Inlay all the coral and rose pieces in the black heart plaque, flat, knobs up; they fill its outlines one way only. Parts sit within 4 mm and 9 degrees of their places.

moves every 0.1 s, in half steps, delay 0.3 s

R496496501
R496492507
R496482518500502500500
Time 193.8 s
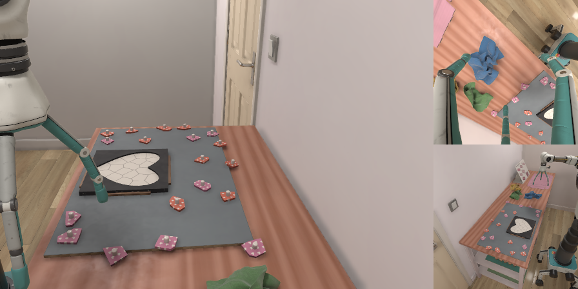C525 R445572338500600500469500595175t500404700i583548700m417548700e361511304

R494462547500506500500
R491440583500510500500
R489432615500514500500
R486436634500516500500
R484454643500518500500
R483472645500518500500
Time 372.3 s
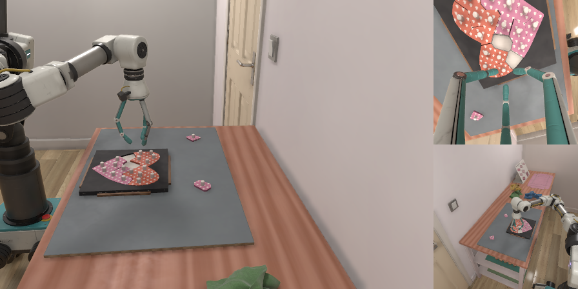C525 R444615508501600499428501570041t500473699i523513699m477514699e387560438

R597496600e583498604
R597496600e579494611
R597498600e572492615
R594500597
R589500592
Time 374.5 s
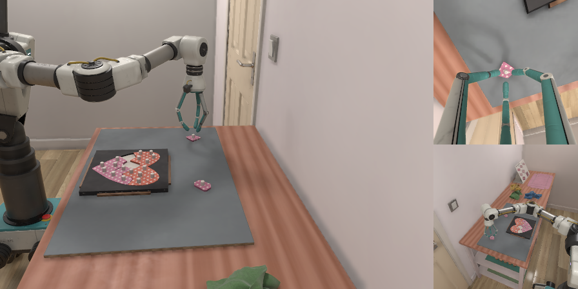C525 R483621546500600500428500569028t500479699i518511699m484509699e417562483

Rt500504500i496497500m504498500
Rt500504500i496497500m504498500
Rt500504500i496497500m504498500
Rt500504500i496498500
Rt500503499i496498498m504497498
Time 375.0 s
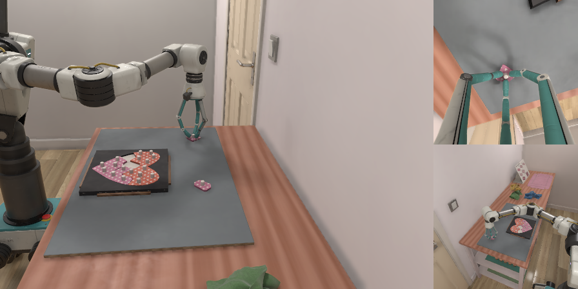C525 R483626546500600500428500569014t500487699i512507699m490506699e417564482

Rt500506497i491495496m509494496
Rt500510496i487492494m513492494
R497490503
R496478501501502498500t500509497
R491456496501506498500m512494495e497478488
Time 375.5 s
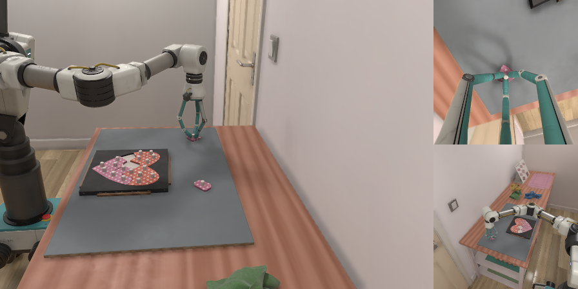C525 R483626546500600500428500569007t500490699i509505699m492504699e417564482

R481440484500516500500
R459438463500536500500
R436448445500556500500
R418466425500572500500
R407482415501582502500
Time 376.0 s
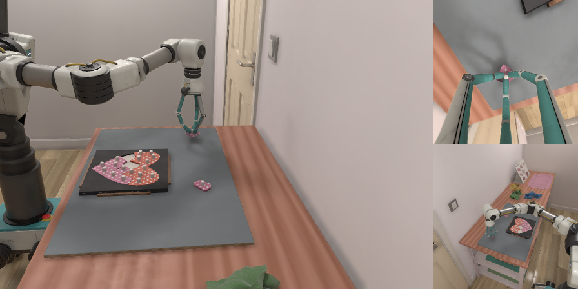C525 R480619543500600500434500575007t500490699i509505699m493505699e416561479

R404492410501586502500e436504391
R401496408501588502500e428502391
R401496408501588502500e423500396
R402498410501590502500e418500402
R402498410501590502500e411500406
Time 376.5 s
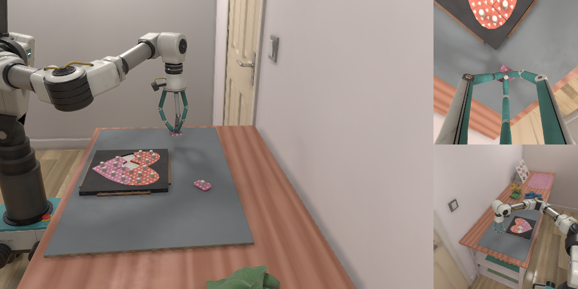C525 R462615525501600500488500599007t500490699i509505699m493505699e405560457

R402498410499590502500e406498409
R402500410501588502500
R407504415501584502500
R423514429501570502500
R441522447499554502500
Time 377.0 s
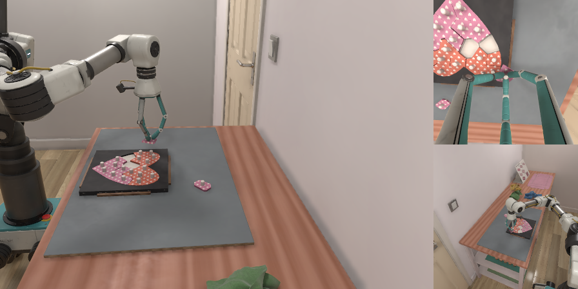C525 R445615508501600500542499591007t500490699i509505699m493505699e387560438

R463528469499534502500
R479528485
R490520494
R496512499
hold
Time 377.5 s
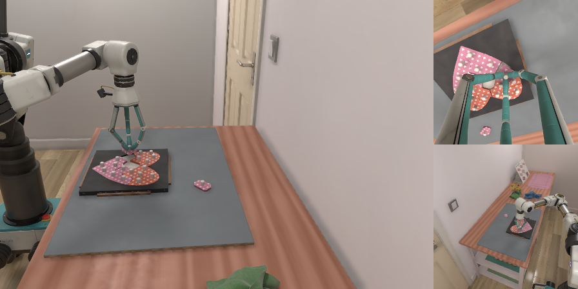C525 R434620497500600500571500570007t500490699i509505699m493505699e374561429

hold
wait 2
R498502501502500499500
R498504501504500499500
hold
hold
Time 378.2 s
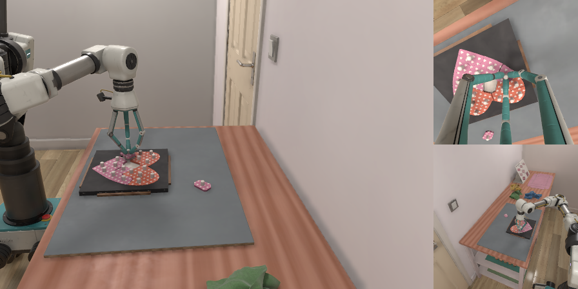C525 R433621497500600500572500570007t500490699i509505699m493505699e373561429

hold
hold
R499498502501498502500
R499500502501496502500
R499504502501496502500
R498506501
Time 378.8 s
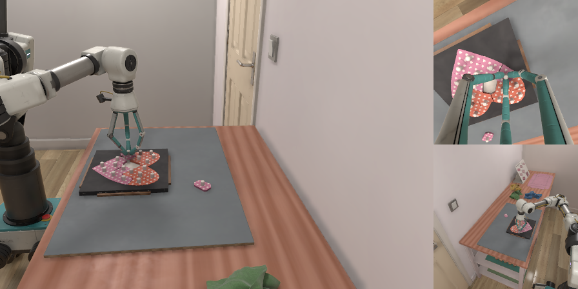C525 R433622497500600502572499570007t500490699i509505699m493505699e372562428

R499506502
R499506502
hold
R499502502
hold
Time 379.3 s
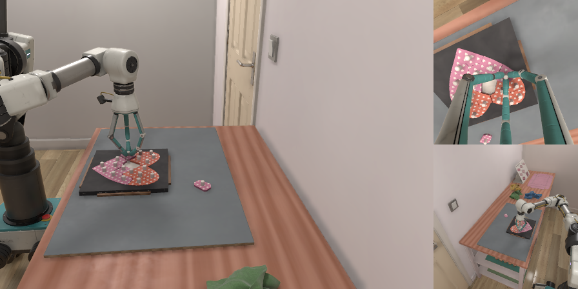C525 R433624497499600502570499571007t500490699i509505699m493505699e373562428

R497500503
hold
hold
Ri488491495m512494495
R499498502
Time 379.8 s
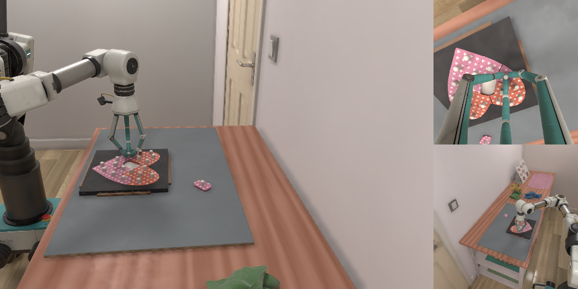C525 R434624497499600502570499571007t500490699i509505699m493504699e373562428

Rt500504499i494496498m506497498
R499500502t500501500i500501500m500500501
Rt500499500i501501500m499501500
R499498502t500498500i501501500m499501500
R499494502t500498500i502501500m498501500
R497486503t500497500i502501500m497502500
R500472500t500495500i504502500m494504500
R503454497500498500500t500490500i509505500m490506500
R522448488500494500500t500488500i510506500m488506500
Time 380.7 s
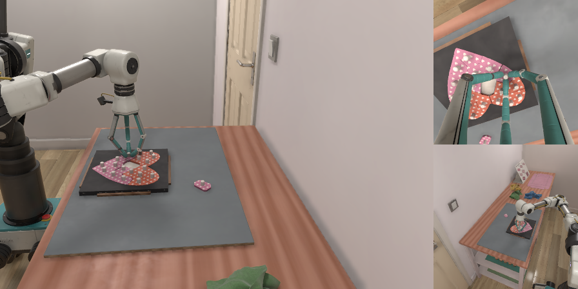C525 R434624497499600502570499571013t500487699i512507699m490506699e373562428

R549452473500488500500i508505500
R577464455498480499500
R598478441498474499500t500499501m499501501e532494520
R613488433498472499500
R618494429499470498500
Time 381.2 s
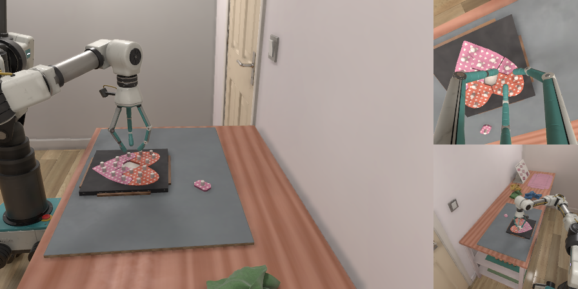C525 R440616493499600502566499575041t500473699i523514699m477513699e375561430

R619496427499470498500
R621498426497470497500
R621498426497470497500
R622498428497470497500e567494557
R620498429497470497500
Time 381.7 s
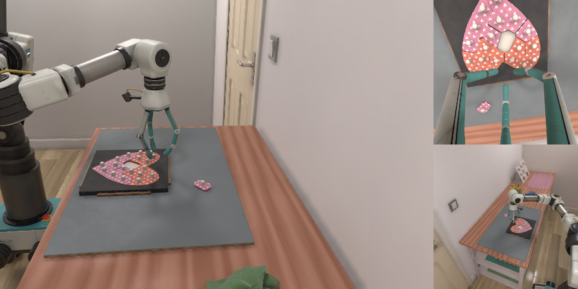C525 R464615480498600502550499587042t500473700i524514699m477513700e385560436

R616496432497470497500
R600496440497474497500
R576498453497478497500
R550500468
R526502483497492497500
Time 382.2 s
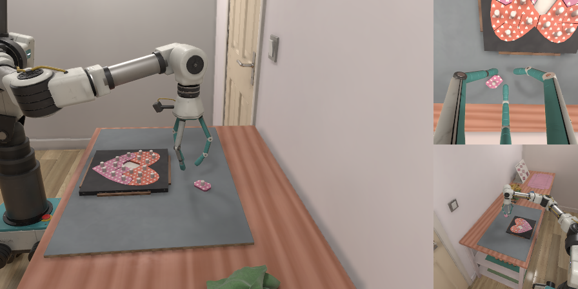C525 R488615466498600501531499595042t500473700i524514699m477513700e399559450

hold
R504500499
hold
R499498502
hold
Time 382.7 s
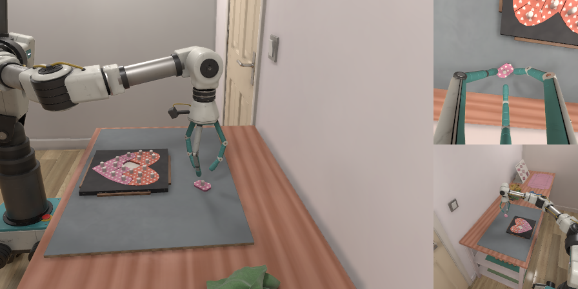C525 R495616461499600500525500597042t500473700i524514699m477513700e403558455

hold
hold
hold
R494496502
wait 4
R497508503t500506500i496497501m505497500
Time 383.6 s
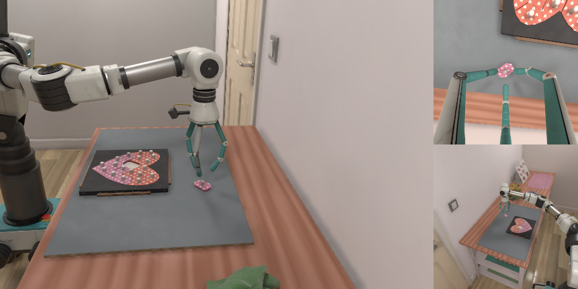C525 R495616461500600500525500597042t500473700i524514699m477513700e403558455

R498518501i491495501
R498532501t500506500i496498500m505497500
R498540501t500502499i498499499m501499499
R498540501t500506498i494496498m507496498
R496536501t500503500i498498500m502499500
R496526501t500503501i497498501m503499501
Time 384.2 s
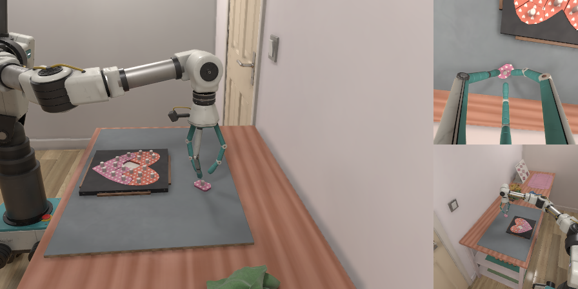C525 R495619461500600500525500597028t500479700i517510700m482510700e403560455

R497516503t500503501i497499501m502499501
Rt500505500i496498500m504498500
Rt500505500i495497500m505497500
Rt500505500i495497500m504497500
Rm504498500
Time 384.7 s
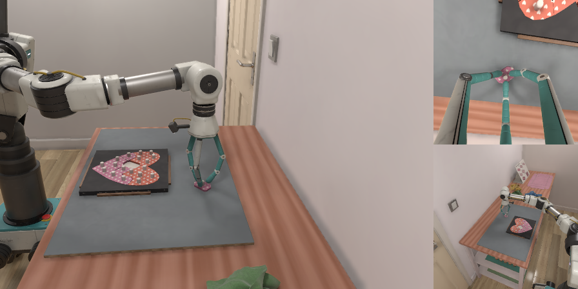C525 R495626461500600500525500597017t500485700i513507700m487508700e402563454

Rt500504498i496498498m505497498
Rt500508496i491495495m510494495
R496496501
R496488501i491495496
R496478501
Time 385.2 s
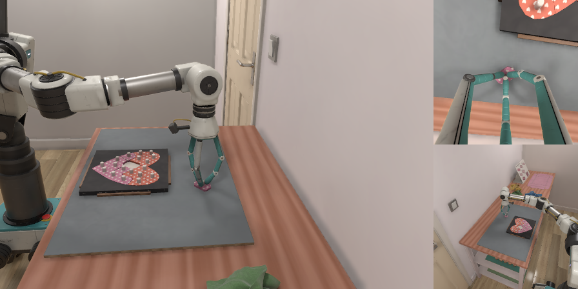C525 R495626461500600500525500597008t500490699i508505700m490506700e402563455

R491458504500508500500t500507498m510494496
R482440509500522500500m510493496e497476497
R463438516500550500500i490494496e479478477
R444446523499578498500m511493496e466486459
R427466530500600500500t500508497e453502448
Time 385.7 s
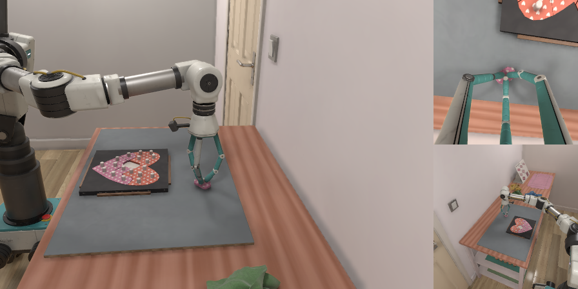C525 R495623461500600500527500596007t500490699i508505699m491506699e402561454

R420482534500614500500t500509497i489494496m512493495e448504445
R415492537500622500500m513492495
R413496538502624501500i488493495
R413496538502626501500t500509497
R412496536502626501500
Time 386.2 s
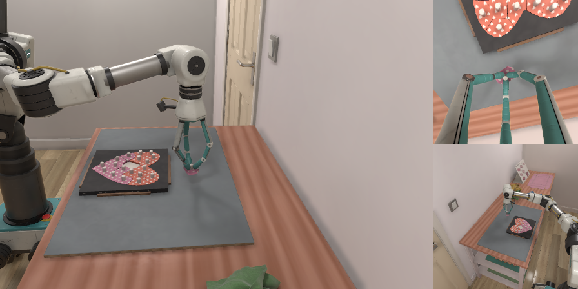C525 R483615466501600500575500566007t500490699i508504699m491506699e393559443

R415496537502626501500
R415498537501626502500
R415498537501626502500e454498469
R415496537500626500500e452494467
R412496536502626499500
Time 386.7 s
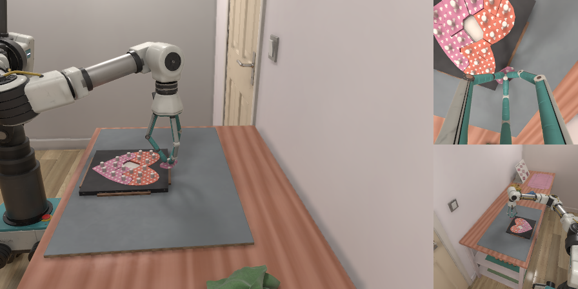C525 R466615473501600500599499486007t500490699i508504699m491506699e382561435

R412498536502626499500
R414502535502624501500
R420504534501618502500
R432514531501598502500
R448522524501576502500
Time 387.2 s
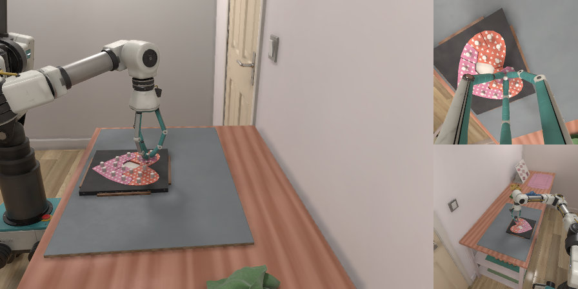C525 R450615479501600500554499416007t500490699i508504699m491506699e373560429

R467526515500548500500
R482526509500526500500
R491520504500512500500
R495512503
Ri488494495m513491494
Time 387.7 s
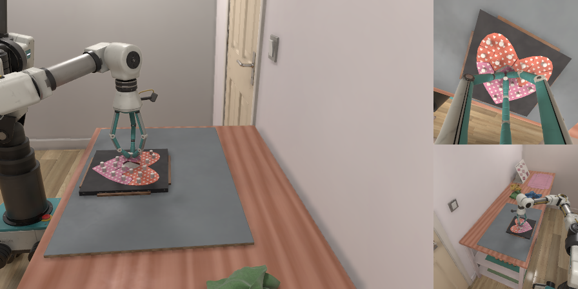C525 R438619484500600500500500400007t500490699i508504699m491506699e368561426

hold
hold
R498498501
hold
hold
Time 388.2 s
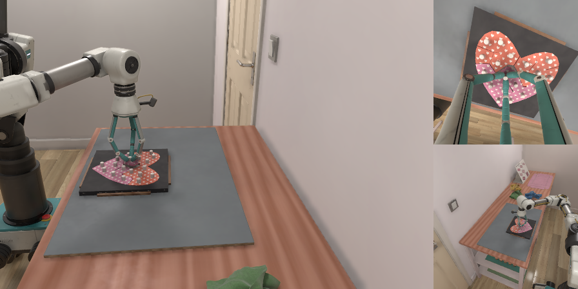C525 R438621484500600500497500400007t500490699i508504699m491505699e368562426

hold
R501502502
R502506501500498500500
R502510501
R501510502
R499510502
R499508502
hold
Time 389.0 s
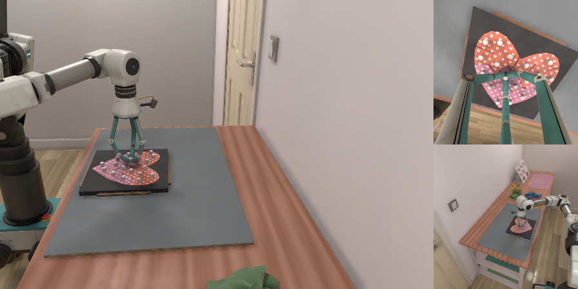C525 R438623484500600500497500400007t500490699i508504699m491505699e368562426

hold
hold
hold
hold
hold
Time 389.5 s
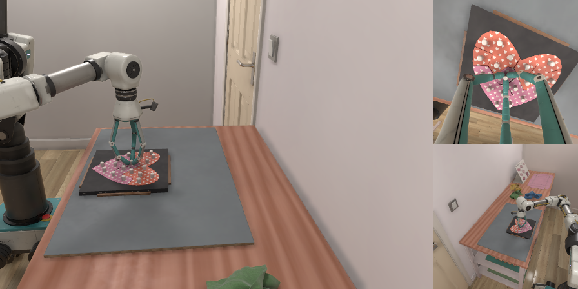C525 R439624484500600500498500400009t500489699i509505700m490506700e368562426

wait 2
Rt500505499i494497498m506495498
Rt500501500i500500501m500500501
R499496502t500499500i501500500m499501500
R499494502t500498500i501501500m499501500
R498486501t500498499i502501499m498501499
R498476501t500501500i499500500m501499500
R500456500t500496500i505503500m496502500
R502436501m497502500e510482506
R509414502t500490500i509505500m492505500e514476507
R516400504t500487500i511506500m489506500
R526398504t500483500i514508500m486508500
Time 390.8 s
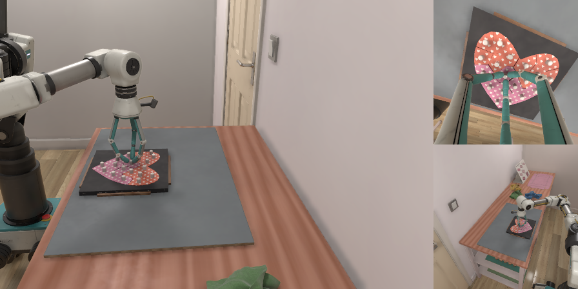C525 R439620484500600500497500400015t500486699i512507699m487507699e369561426

R534400503t500483500i515509500m485509500
R535410501t500483500i516509500m484509500
R532422502t500483500i516509500m484509500
R525440502t500483500i515509500m485509500
R519458501t500483500i515509500m485509500e521482515
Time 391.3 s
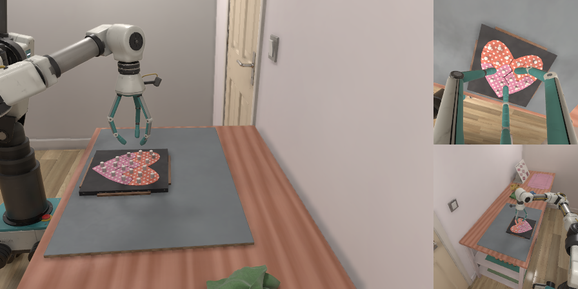C525 R444602484500600500498500400060t500463699i531518699m469518699e376556430

R511474501t500484500i515509500m485509500e508488506
Rt500484500i515509500m485508500e503490503
Rt500484500i515508500m485508500
Rt500483500i515508500m485508500
Rt500483500i515508500m485509500
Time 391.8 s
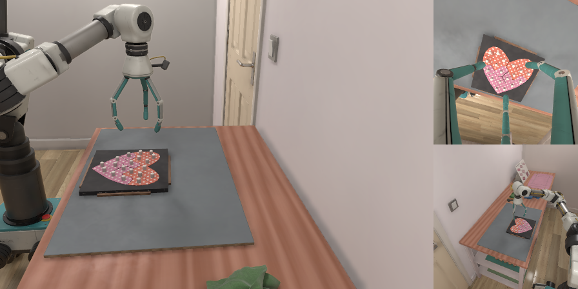C525 R448592484500600500497500400117t500435699i556532700m444533700e380553433

Rt500483500i515509500m485509500
hold
hold
hold
hold
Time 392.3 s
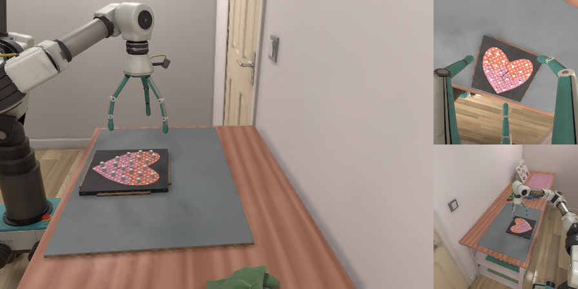C525 R448592484500600500498500400175t500406699i581547700m418547700e380552433

hold
hold
hold
hold
hold
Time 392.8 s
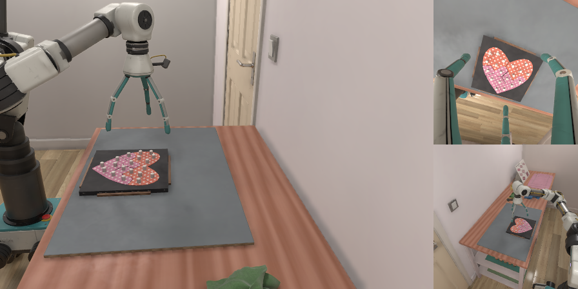C525 R448592484500600500498500400175t500403699i583548700m416548700e380552433

hold
hold
hold
hold
hold
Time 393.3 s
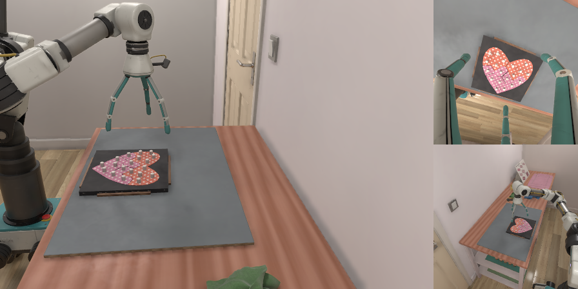C525 R448592484500600500498500400175t500403699i583548700m416548700e380552433

done
